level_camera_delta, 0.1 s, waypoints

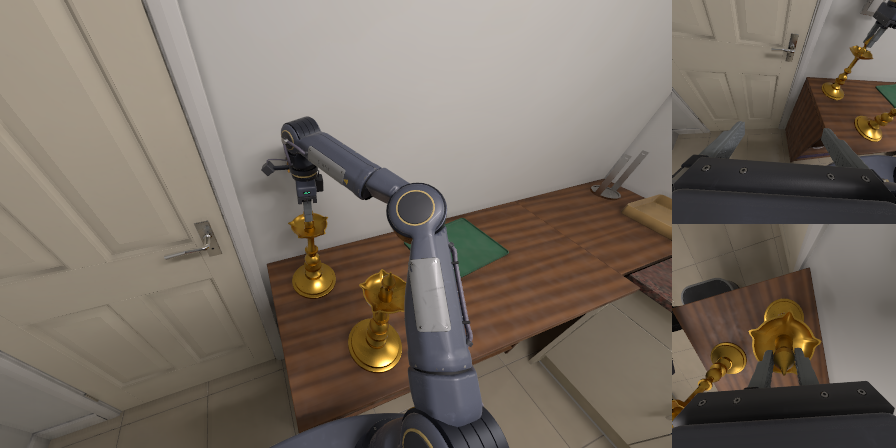R -78 459 566, 0 100 0, -16 0 99, 29. L -365 430 15, -5 59 80, 98 -11 14, 110. Base. Head -19 41. Camera 1598, 0 66 75, 100 0 0

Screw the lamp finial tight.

R500500499500554500471 L500500500500500500500 B500500500 E505499
